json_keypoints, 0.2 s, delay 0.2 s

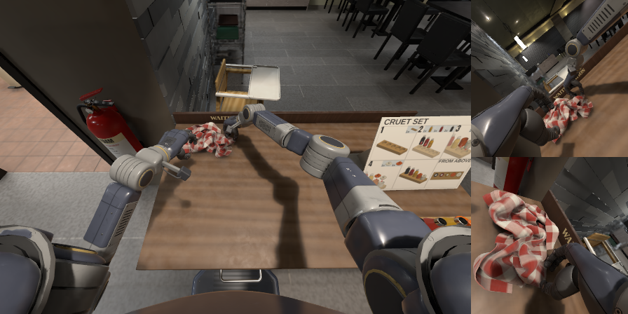R 680 20 826, 0 0 -100, 73 68 0, 26, tips 15 26 125, 24 68 125, 6 67 126, -10 40 66, -21 39 60. L 480 161 982, 41 -13 -90, -86 27 -43, 35, tips 15 -22 124, 24 -71 125, 6 -72 125, -10 -40 66, -21 -39 60. Base. Head 0 54. Camera 107 1 1453, 58 0 -81, 0 -100 0
{"right": {"points": [679.8, 20.2, 946.1, 662.9, 4.5, 826.2, 696.6, 35.9, 826.1], "thumb": [15.2, 26.3, 124.8], "index": [24.1, 67.7, 125.1], "middle": [6.3, 67.2, 125.6], "ring": [-10.1, 40.1, 65.9], "little": [-21.4, 39.2, 59.8]}, "left": {"points": [430.1, 176.6, 1089.7, 455.9, 168.8, 969.6, 503.4, 154.1, 993.4], "thumb": [15.1, -21.7, 124.4], "index": [24.0, -71.4, 125.2], "middle": [6.2, -72.3, 125.2], "ring": [-9.9, -40.3, 66.1], "little": [-21.1, -38.8, 59.7]}, "base": [0.0, 0.0, 0.000], "head": [0.000, 0.949]}

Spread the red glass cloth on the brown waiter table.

{"right": {"points": [679.1, 20.9, 939.1, 662.4, 5.2, 819.1, 696.1, 36.6, 819.1], "thumb": [15.4, 26.3, 124.8], "middle": [6.3, 67.4, 125.7], "ring": [-9.9, 40.2, 66.4], "little": [-21.4, 39.2, 59.3]}, "left": {"points": [430.1, 176.6, 1089.7, 456.0, 168.9, 969.6, 503.4, 154.2, 993.4], "thumb": [15.5, -21.3, 124.7], "index": [24.1, -71.4, 125.2], "middle": [6.3, -72.9, 125.0], "ring": [-10.0, -40.5, 65.3], "little": [-20.8, -38.8, 59.7]}}
